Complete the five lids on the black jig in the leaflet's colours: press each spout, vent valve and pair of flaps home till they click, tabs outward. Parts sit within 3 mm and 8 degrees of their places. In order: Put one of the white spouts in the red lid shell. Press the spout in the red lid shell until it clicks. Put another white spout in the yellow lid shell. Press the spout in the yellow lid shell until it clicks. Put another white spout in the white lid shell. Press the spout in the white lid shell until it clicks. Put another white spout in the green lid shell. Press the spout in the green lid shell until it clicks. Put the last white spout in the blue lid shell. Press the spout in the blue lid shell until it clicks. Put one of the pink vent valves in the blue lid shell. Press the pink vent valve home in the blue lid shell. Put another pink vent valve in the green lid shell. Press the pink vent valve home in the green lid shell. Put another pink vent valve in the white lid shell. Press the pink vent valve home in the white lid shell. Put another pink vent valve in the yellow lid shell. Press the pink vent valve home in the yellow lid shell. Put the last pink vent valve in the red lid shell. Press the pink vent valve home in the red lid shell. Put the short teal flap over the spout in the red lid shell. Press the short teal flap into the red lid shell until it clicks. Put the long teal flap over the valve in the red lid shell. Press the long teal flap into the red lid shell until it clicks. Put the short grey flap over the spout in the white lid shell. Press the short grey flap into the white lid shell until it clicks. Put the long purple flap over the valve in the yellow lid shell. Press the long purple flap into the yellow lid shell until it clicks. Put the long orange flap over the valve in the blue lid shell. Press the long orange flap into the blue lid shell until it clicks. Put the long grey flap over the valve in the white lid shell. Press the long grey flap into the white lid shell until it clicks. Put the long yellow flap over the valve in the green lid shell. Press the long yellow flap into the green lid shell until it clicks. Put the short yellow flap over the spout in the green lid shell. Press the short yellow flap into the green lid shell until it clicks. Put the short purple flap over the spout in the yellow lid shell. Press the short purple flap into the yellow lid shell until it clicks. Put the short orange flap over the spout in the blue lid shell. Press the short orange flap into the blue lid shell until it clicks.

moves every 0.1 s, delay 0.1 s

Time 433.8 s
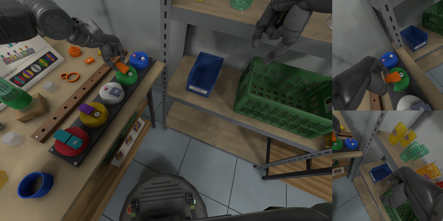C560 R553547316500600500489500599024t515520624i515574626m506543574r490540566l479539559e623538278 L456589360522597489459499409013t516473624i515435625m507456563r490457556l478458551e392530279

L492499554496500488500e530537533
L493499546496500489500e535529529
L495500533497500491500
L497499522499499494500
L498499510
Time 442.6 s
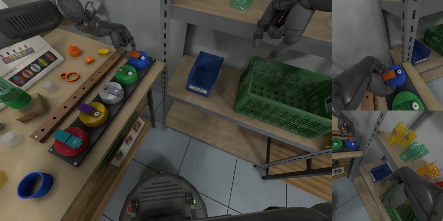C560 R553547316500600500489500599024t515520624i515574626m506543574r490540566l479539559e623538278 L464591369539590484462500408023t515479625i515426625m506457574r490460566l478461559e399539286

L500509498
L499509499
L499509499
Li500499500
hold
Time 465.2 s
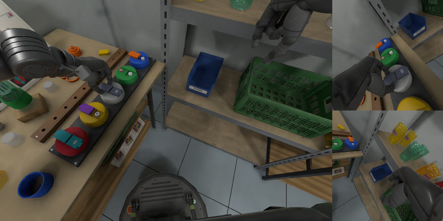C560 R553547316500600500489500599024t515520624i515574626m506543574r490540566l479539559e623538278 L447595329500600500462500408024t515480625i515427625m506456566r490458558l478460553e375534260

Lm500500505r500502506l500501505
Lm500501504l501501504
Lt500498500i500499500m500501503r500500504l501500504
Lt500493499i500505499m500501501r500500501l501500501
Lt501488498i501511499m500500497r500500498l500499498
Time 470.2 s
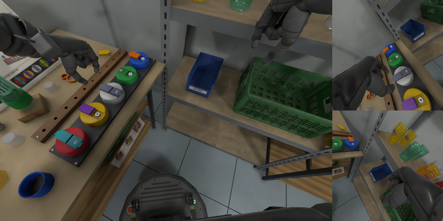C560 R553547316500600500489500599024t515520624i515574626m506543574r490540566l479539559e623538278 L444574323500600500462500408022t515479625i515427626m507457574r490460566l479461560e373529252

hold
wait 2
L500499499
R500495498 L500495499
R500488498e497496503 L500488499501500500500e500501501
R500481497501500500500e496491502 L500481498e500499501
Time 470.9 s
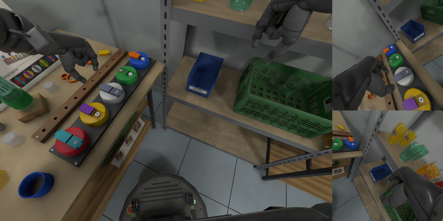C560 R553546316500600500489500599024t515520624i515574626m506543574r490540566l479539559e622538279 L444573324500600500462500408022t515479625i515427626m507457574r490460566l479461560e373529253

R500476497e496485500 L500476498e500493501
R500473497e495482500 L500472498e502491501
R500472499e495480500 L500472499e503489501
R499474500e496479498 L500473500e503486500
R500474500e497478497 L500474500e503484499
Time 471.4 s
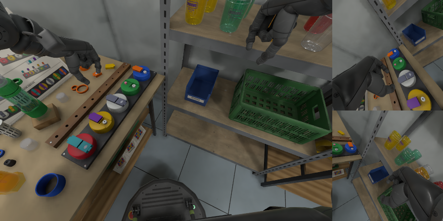C555 R552548325500600500489500599024t515520624i515574626m506543574r490540566l479539559e619544287 L444574332500600500462500408022t515479625i515427626m507457574r490460566l479461560e373540261

R500476499e498479496 L500476499e503484498
R500475499e498479497 L500476499e503483498
R500476500e498479497 L500477499e503483499
R500477500e498480497 L500477499e503484499
R500477500e498480498 L500477500e503485499
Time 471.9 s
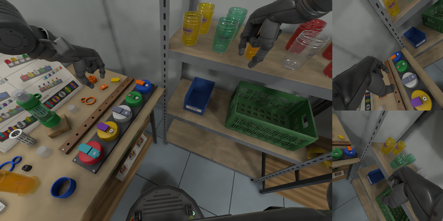C553 R551549331500600500489500599024t515520624i515574626m506543574r490540566l479539559e617546292 L443576338500600500462500408022t515479625i515427626m507457574r490460566l479461560e374544267

R500476499e498480498 L500476500e503485500
R500476500e497480499 L500476500e503485500
R500476500e497480500 L500476499e504486501
R500477500e497481500 L500478500e503487501
R499481500e497484501 L500481500e503491501
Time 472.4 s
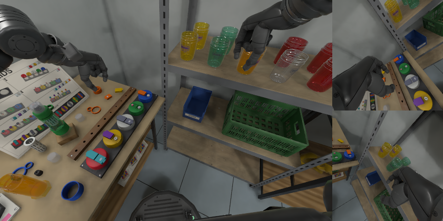C551 R551551335500600500489500599024t515520624i515574626m506543574r490540566l479539559e615549296 L442577342500600500462500408022t515479625i515427626m507457574r490460566l479461560e375550271

R499485500e498486499 L500485500e503493501
R500491500500500500500e499492500 L500491499e503499501
Re499499501 L500497499e503504502
hold
R500498499500500500500
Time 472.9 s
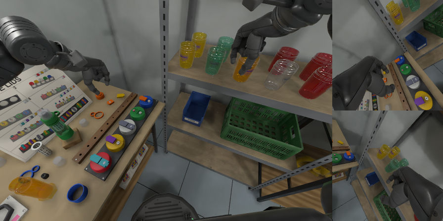C550 R551554337500600500489500599024t515520624i515574626m506543574r490540566l479539559e614553297 L442580344500600500462500408022t515479625i515427626m507457574r490460566l479461560e376556273

hold
R500498498
hold
B500501504
B500502512
B501503523
B501505533
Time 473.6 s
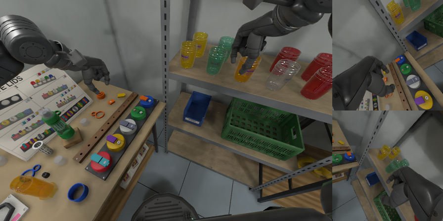C550 R551553337500600500489500599024t515520624i515574626m506543574r490540566l479539559e613552299 L442580344500600500462500408022t515479625i515427626m507457574r490460566l479461560e375556272

B501506542
B500508550
B501509559
B501510565
B501510572
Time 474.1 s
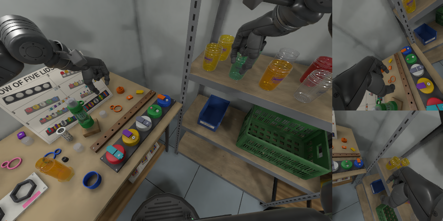C550 R551553337500600500489500599024t515520624i515574626m506543574r490540566l479539559e612552300 L442580344500600500462500408022t515479625i515427626m507457574r490460566l479461560e374556270

B501511577
B501512581
B501513584
B501513585
B501513586
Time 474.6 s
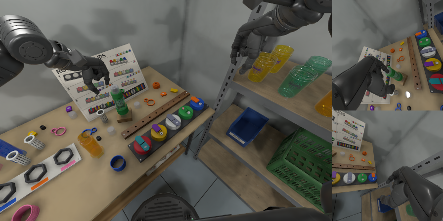C550 R551553337500600500489500599024t515520624i515574626m506543574r490540566l479539559e611552301 L442580344500600500462500408022t515479625i515427626m507457574r490460566l479461560e374556269

B501513587
B501512583
B501512581
B501511577
B501510571
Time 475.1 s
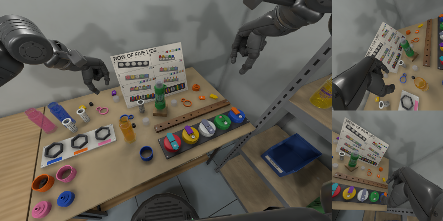C550 R551553337500600500489500599024t515520624i515574626m506543574r490540566l479539559e612552300 L442580344500600500462501408022t515479625i515427626m507457574r490460566l479461560e374556270

B501509565
B501509557
B501508549
B501506540
B500504531
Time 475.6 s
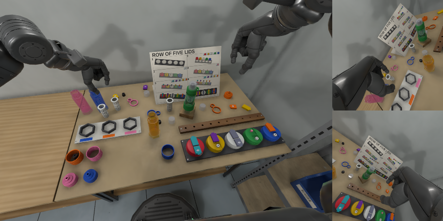C550 R551553337500600500489500599024t515520624i515574626m506543574r490540566l479539559e613552299 L442580344500600500462501408022t515479625i515427626m507457574r490460566l479461560e375556271

B500503521
B500502512
hold
hold
hold
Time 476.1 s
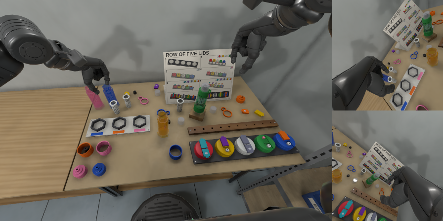C550 R551553337500600500489500599024t515520624i515574626m506543574r490540566l479539559e614552297 L442580344500600501462501408022t515479625i515427626m507457574r490460566l479461560e376556273

hold
hold
R501500499
R506505501500501500500t500499500i500501500e507499492
R513511504500503500500e513504486
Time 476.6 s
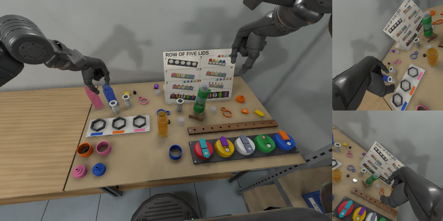C550 R552554337500600500489500599024t515520624i515574626m506543574r490540566l479539559e615552296 L442580344500600500462500408022t515479625i515427626m507457574r490460566l479461560e376556273

R524521508500505500500e519508477
R533529512500506500500
R539536514500507500500
R541537515501508500500
R541537515501508500500
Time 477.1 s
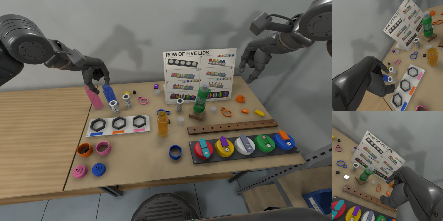C550 R568569344500600500500500600025t515519624i515575626m506543574r490540566l479539559e626558281 L442580344500600500462500408022t515479625i515427626m507457574r490460566l479461560e375556273

R540537515501508500500
R540537516500508500500
R540538516500508500500
R540537516501508500500
R540537515501508500500
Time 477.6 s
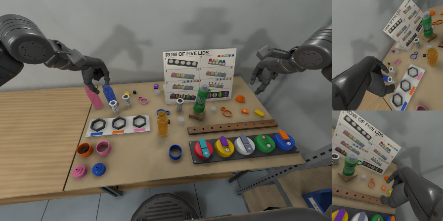C550 R589589352500600500514500599025t515519624i515575626m506543574r490540566l479539559e632559267 L442580344500600501462501408022t515479625i515427626m507457574r490460566l479461560e375556273

R540536515501508500500
R540537516500508500500
R540537516500508500500
R539538516500508500500
R540538516501509499500
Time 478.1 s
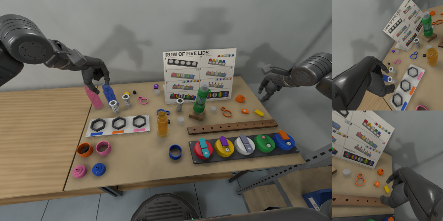C550 R609608361499600499528501596025t515519624i515575626m506543574r490540566l479539559e633560264 L442580344500600501462501408022t515479625i515427626m507457574r490460566l479461560e375556273

R539537516501509499500
R539536516501508500500
R539537516501508500500
R539537516501508500500e492515516
R538537516500508499500e490515517
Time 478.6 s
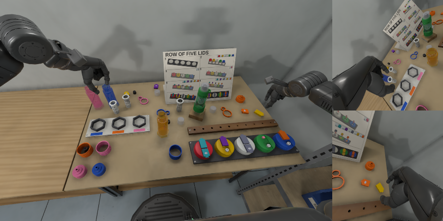C550 R630628369499600500541501591025t515519624i515575626m506543574r490540566l479539559e630567269 L442580344500600501462501408022t515479625i515427626m507457574r490460566l479461560e375556273

R532534514501507499500
R524532510501505499500
R513525506501503500500
R504517503
R499508501
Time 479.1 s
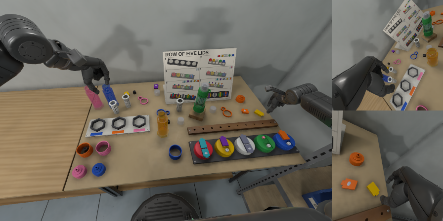C550 R641643373499600500548500588025t515519624i515575626m506543574r490540566l479539559e626574275 L442579344500600500462500408022t515479625i515427626m507457574r490460566l479461560e375556273

hold
R499499499
hold
R499498499
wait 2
R498497500
